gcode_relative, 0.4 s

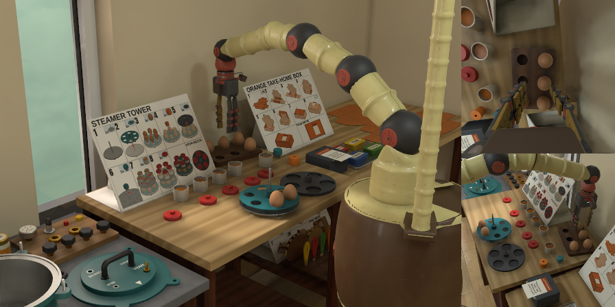R 663 -502 117, -1 2 -100, 82 -58 -2, 55. Base. Camera 76 1824 928, 22 -91 -36, -97 -24 0

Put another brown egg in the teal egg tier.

G91 G1 X9.2 Y-11.1 Z-13.9 A-0.2 B-0.1 C0.2 S54.9
